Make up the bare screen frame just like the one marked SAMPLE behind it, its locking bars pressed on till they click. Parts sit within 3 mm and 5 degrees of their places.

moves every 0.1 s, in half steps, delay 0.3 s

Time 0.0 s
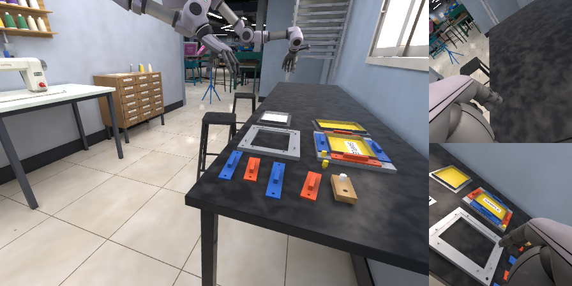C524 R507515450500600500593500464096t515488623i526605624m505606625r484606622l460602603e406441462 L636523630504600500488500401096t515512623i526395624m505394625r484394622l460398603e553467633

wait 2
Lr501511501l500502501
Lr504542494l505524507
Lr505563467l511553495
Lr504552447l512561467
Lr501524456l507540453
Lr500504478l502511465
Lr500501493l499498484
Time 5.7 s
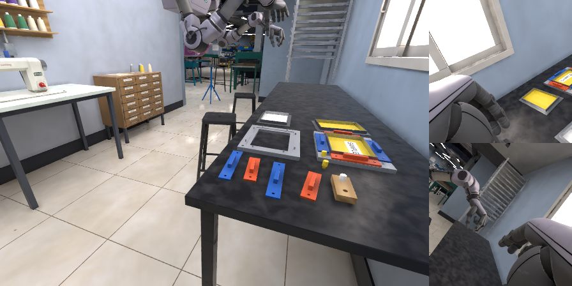C524 R567467519530583547545444570096t515488623i526605624m505606625r484606622l460602603e480484500 L597481608499593464420521556014t515468625i522439626m505439625r489460567l473463560e516472683

hold
B500501496
L500500500 B500503488
B500506478
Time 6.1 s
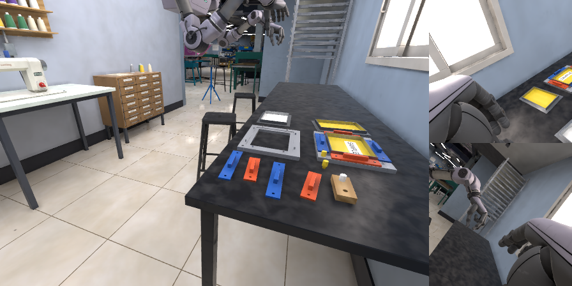C524 R567467519530583547545444570096t515488623i526605624m505606625r484606622l460602603e480484500 L597480609499594465419520556014t515468625i522439626m505439625r489460567l473463560e517471684

B499508469
B499511459
B500513451
B500515443
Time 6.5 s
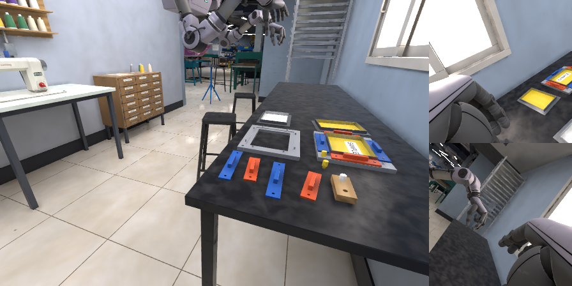C524 R565467516532583546547444568096t515488623i526605624m505606625r484606622l460602603e478484501 L598480605497594465421520559014t515468625i522439626m505439625r489460567l473463560e520471683

B500516436
B499518428
B500519424
B500520420
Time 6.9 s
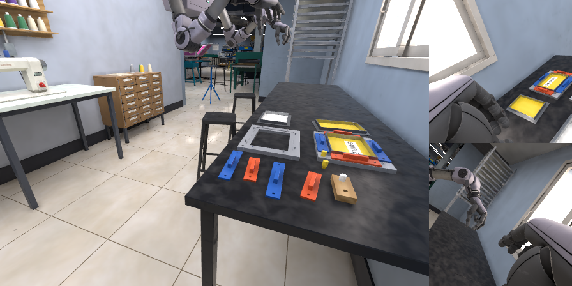C524 R556467508538583541556444561096t515488623i526605624m505606625r484606622l460602603e468484504 L602480591493594466430520569014t515468625i522439626m505439625r489460567l473463560e536471679

B500521421
B500521419
B500521417
B500521419
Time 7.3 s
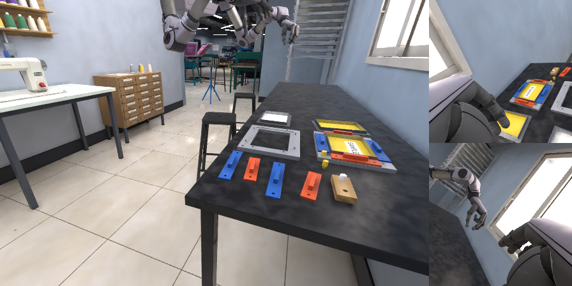C524 R540467496546583532568444547096t515488623i526605624m505606625r484606622l460602603e453484512 L603480567485594468447519583014t515468625i522439626m505439625r489460567l473463560e558471667

B499520422
B499519427
B500518430
B500516438
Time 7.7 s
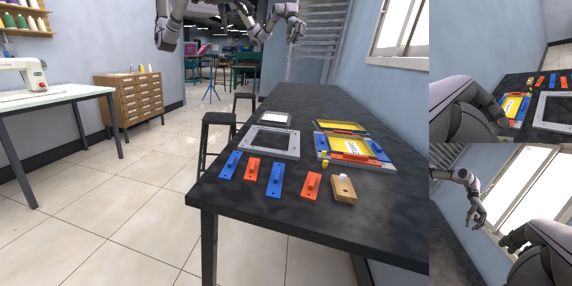C524 R520467488552583520577444529096t515488623i526605624m505606625r484606622l460602603e439484525 L598480542478594473469519593014t515468625i522439626m505439625r489460567l473463560e579471650

B500514445
B500512453
B500510460
B499507470
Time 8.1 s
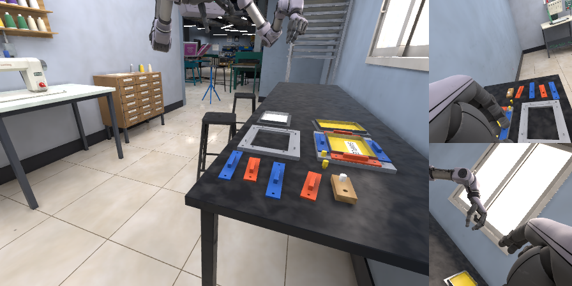C524 R502467485555583509582444513096t515488623i526605624m505606625r484606622l460602603e431484538 L590480522473594478489519597014t515468625i522439626m505439625r489460567l473463560e593471631

B499505481
B500503491
hold
hold
